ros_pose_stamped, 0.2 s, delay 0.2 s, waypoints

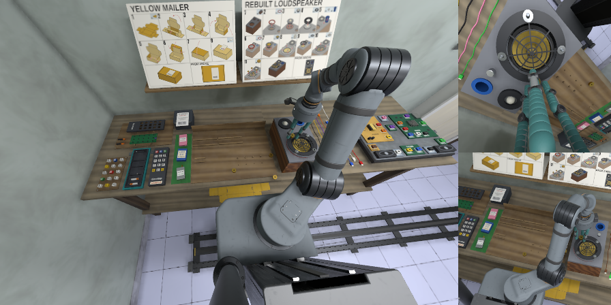R 467 -212 993, -1 0 -100, -99 14 1, 35. Base. Camera 8 163 1614, 52 -5 -85, -10 -100 0
pose: {position: {x: 0.4668, y: -0.2116, z: 0.9933}, orientation: {x: 0.656, y: -0.755, z: -0.001, w: 0.003}}
gripper: {position: 0.0346}
base: {forward: 0.0000, left: 0.0000, turn_left: 0.000}

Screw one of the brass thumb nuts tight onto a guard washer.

pose: {position: {x: 0.4668, y: -0.2117, z: 0.9934}, orientation: {x: 0.914, y: -0.405, z: -0.002, w: 0.000}}
gripper: {position: 0.0340}
